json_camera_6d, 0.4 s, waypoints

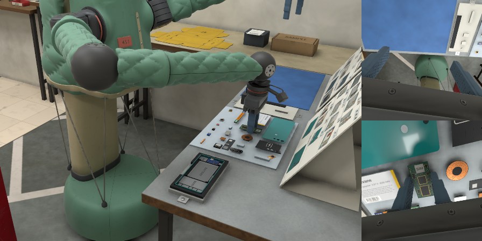R 234 20 1225, -4 88 47, -45 40 -80, 32. L 425 -406 1420, -3 89 46, -60 35 -72, 110. Camera 600, 3 -89 -46
{"right": {"position": [0.234, 0.020, 1.225], "rotation": [0.890, 0.241, -0.387, -0.454, 0.401, -0.796], "gripper": 0.032}, "left": {"position": [0.425, -0.406, 1.420], "rotation": [0.801, 0.302, -0.517, -0.598, 0.354, -0.719], "gripper": 0.110}}

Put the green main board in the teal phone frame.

{"right": {"position": [0.235, 0.005, 1.217], "rotation": [0.890, 0.241, -0.387, -0.454, 0.401, -0.796], "gripper": 0.030}, "left": {"position": [0.425, -0.406, 1.420], "rotation": [0.801, 0.303, -0.516, -0.597, 0.355, -0.719], "gripper": 0.110}}
